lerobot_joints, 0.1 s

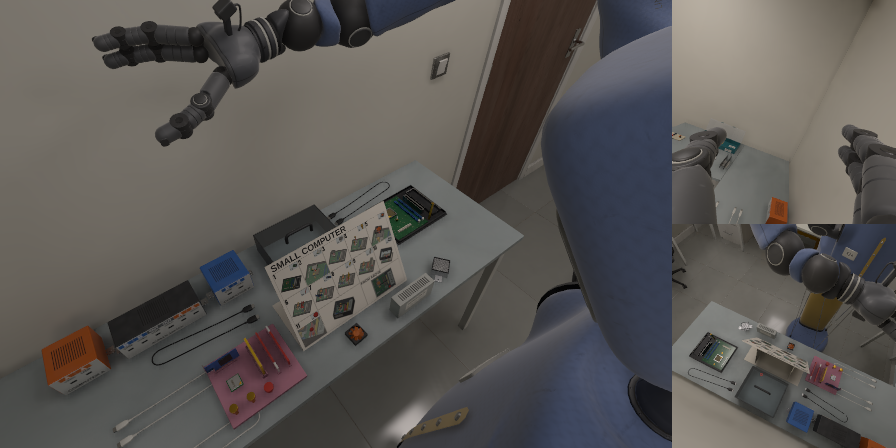R joints 141 37 -140 118 33 16 -171, 677 94 824, 7 99 -8, 95 -4 32, 151, tips 0 -88 177, 15 86 179, -15 86 179. Torso joints 849. Base. Camera 135 196 1065, 52 -42 -74, -65 -76 -3
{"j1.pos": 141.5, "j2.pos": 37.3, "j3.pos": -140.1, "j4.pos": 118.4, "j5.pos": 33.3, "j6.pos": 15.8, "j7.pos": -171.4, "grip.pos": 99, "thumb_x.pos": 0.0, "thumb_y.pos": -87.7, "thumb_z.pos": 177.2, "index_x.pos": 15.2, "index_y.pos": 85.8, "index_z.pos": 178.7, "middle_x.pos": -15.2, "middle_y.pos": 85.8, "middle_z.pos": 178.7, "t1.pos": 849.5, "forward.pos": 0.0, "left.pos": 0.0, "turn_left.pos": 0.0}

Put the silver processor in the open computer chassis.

{"j1.pos": 136.6, "j2.pos": 39.8, "j3.pos": -134.4, "j4.pos": 120.1, "j5.pos": 24.5, "j6.pos": 16.0, "j7.pos": -166.1, "grip.pos": 87, "thumb_x.pos": 0.0, "thumb_y.pos": -77.6, "thumb_z.pos": 176.6, "index_x.pos": 15.2, "index_y.pos": 75.3, "index_z.pos": 178.1, "middle_x.pos": -15.2, "middle_y.pos": 75.3, "middle_z.pos": 178.1, "t1.pos": 850.3, "forward.pos": 0.0, "left.pos": 0.1, "turn_left.pos": 0.0}
